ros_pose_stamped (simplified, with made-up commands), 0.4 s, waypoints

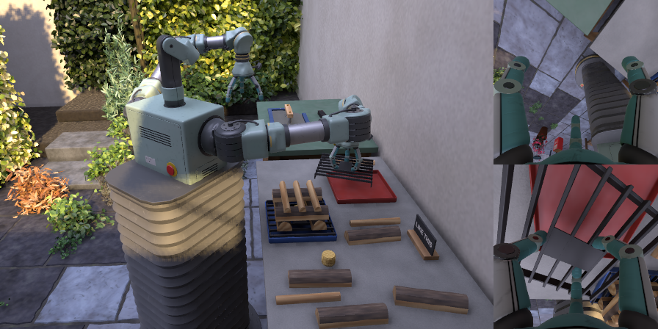R 546 -357 938, -6 -3 -100, -94 -33 7, 67, tips 0 -55 146, 31 18 146, -29 19 146. L 523 131 1152, 0 0 -100, 26 -97 0, 142, tips 0 82 147, 71 -41 147, -71 -41 147. Base. Camera -686 -880 1624, 68 57 -46, 63 -78 -4
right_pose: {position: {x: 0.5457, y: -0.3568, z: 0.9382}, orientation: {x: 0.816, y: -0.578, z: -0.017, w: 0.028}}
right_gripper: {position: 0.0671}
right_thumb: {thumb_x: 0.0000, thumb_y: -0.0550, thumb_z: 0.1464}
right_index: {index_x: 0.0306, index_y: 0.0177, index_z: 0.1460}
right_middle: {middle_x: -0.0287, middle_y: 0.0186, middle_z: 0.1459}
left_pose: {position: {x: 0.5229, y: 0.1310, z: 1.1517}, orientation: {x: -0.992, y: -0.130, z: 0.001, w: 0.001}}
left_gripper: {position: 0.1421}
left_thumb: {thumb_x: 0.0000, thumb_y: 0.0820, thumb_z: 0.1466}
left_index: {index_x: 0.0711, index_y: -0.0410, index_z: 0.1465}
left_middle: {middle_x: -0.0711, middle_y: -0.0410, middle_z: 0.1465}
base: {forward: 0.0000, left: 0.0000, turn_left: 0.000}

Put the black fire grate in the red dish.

right_pose: {position: {x: 0.5534, y: -0.4174, z: 0.9382}, orientation: {x: 0.895, y: -0.444, z: -0.021, w: 0.032}}
right_gripper: {position: 0.0528}
right_thumb: {thumb_x: -0.0010, thumb_y: -0.0250, thumb_z: 0.1415}
right_index: {index_x: 0.0190, index_y: 0.0018, index_z: 0.1400}
right_middle: {middle_x: -0.0113, middle_y: -0.0057, middle_z: 0.1350}
left_pose: {position: {x: 0.5222, y: 0.1323, z: 1.1518}, orientation: {x: -0.993, y: -0.122, z: 0.003, w: 0.001}}
base: {forward: -0.0001, left: 0.0000, turn_left: 0.000}
